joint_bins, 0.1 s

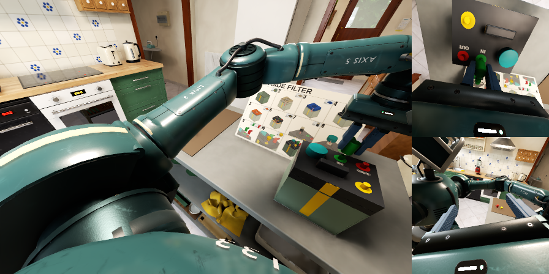R joints 58 29 -5 107 135 -88 136, 332 -126 423, -36 93 -7, 86 36 36, 110. L joints 107 6 -92 61 -75 97 -116, 530 6 218, 0 0 -100, -14 99 0, 23. Torso joints 357. Base. Head 48 39. Camera 87 64 456, 52 58 -63, 74 -67 0

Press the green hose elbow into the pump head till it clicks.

128 128 128 128 128 128 128 255 127 129 128 131 127 127 127 1 128 128 128 128 128 128
